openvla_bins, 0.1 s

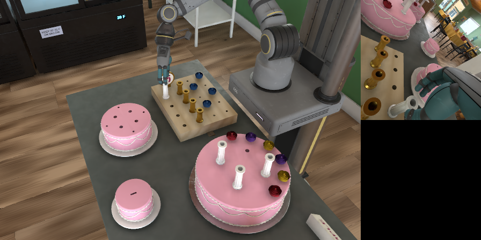R -53 -151 1115, 2 71 70, -23 69 -69, 33, tips 13 17 104, 20 63 105, 5 62 105. Base. Camera 1571, -2 -71 -70

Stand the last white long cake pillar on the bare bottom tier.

128 132 132 128 128 128 76 128 129 128 128 127 128 128 127 128 128 128 128
